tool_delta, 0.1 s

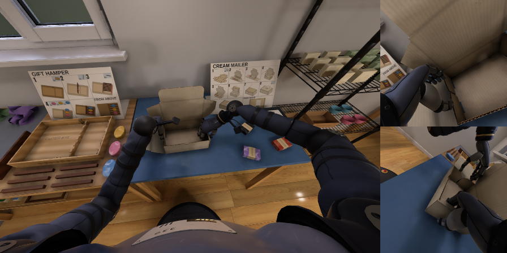R 88 583 375, -5 100 -2, -99 -5 -16, 13, tips 15 34 125, 21 61 126, 4 63 126, -13 60 122, -28 61 110. L -141 524 373, 7 100 3, 20 1 -98, 59, tips 15 -10 124, 21 -83 125, 4 -85 126, -12 -85 121, -27 -87 110. Base. Head -5 52. Camera 609, 0 79 62, 100 0 0

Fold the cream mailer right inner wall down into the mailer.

R498499503500499500496t500503499i500498500m500499500r500498499l501496500 L497501517498499500505t500501500i500494500m500499500r500500500l500500500 B500500500
